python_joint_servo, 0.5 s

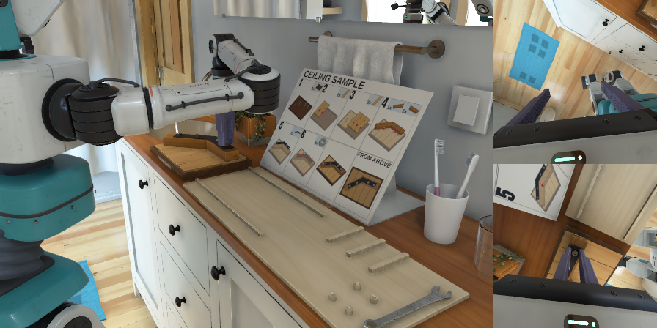R joints 94 46 -81 91 93 -102 156, 497 -252 77, 0 0 -100, -94 33 0, 19. L joints 155 68 -116 121 -51 108 -125, 290 300 223, 0 0 -100, 0 -100 0, 128. Torso joints 346. Base. Camera -497 -796 439, 84 41 -36, 43 -90 -1
right.servo_j([1.638, 0.801, -1.418, 1.596, 1.626, -1.772, 2.715])
right.gripper.move(0.019)
left.servo_j([2.712, 1.179, -2.019, 2.116, -0.891, 1.885, -2.185])
left.gripper.move(0.128)
torso.move(0.346)
base.move(0.000, 0.000, 0.000)

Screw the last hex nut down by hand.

right.servo_j([1.621, 0.799, -1.396, 1.596, 1.614, -1.783, 1.877])
left.servo_j([2.712, 1.180, -2.020, 2.117, -0.892, 1.884, -2.185])
